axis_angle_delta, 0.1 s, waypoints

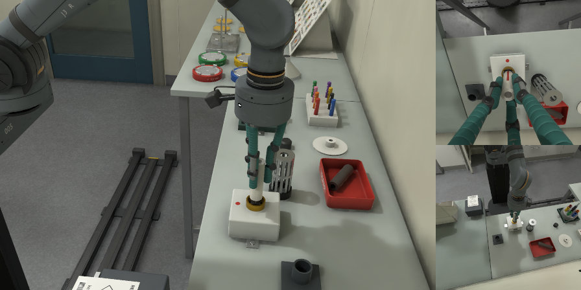R 622 18 124, 0 -1 -100, -63 78 -1, 23. Base. Camera 619 -633 613, -10 83 -54, 99 12 1

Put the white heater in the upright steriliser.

position: 0.0 0.0 -0.5; rotation: 0.11 -0.20 0.97 0.5; gripper: 1.3
base: 0.0 0.0 0.0
